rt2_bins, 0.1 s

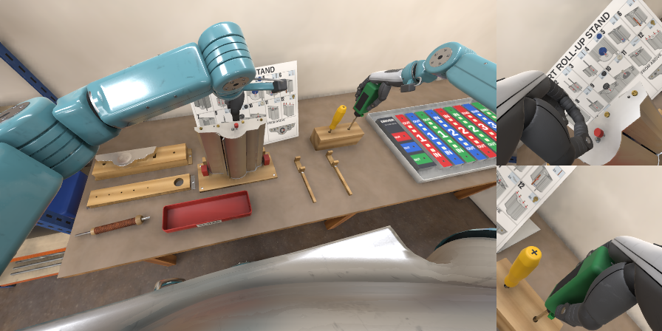R 545 -546 208, 5 4 -100, 98 17 6, 36, tips 18 19 124, 22 70 125, 6 70 125. L 489 -72 293, 0 0 -100, -100 4 0, 0, tips 18 -39 106, 19 -51 107, 7 -44 68. Base. Camera 119 -17 623, 53 -13 -84, -24 -97 0

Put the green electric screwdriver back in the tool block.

0 129 127 126 130 128 121 200 128 128 128 128 128 128 128 128 128 128 128 128 128 128 128 254 128 128 128 128 128 128 128 128 128 128 128 128
